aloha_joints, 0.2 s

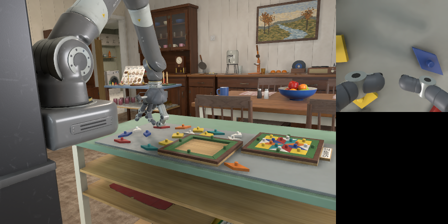R joints -11 38 8 106 -15 40 -66, 569 170 71, 1 4 -100, 22 97 4, 19, tips 0 -22 158, 30 122 159, 0 20 160, -30 125 157. Torso joints 738. Base. Camera -268 -619 357, 75 64 -19, 64 -77 -4
[-0.193, 0.670, 0.137, 1.854, -0.265, 0.702, -1.161, 0.12, 0.000, -0.022, 0.158, 0.030, 0.122, 0.159, 0.000, 0.020, 0.160, -0.030, 0.125, 0.157, 0.738, 0.000, 0.000, 0.000]

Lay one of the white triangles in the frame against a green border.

[-0.289, 0.712, 0.117, 1.768, -0.247, 0.736, -1.020, 0.12, 0.000, -0.022, 0.158, 0.030, 0.125, 0.156, 0.000, 0.020, 0.160, -0.030, 0.125, 0.157, 0.738, 0.000, 0.000, 0.000]
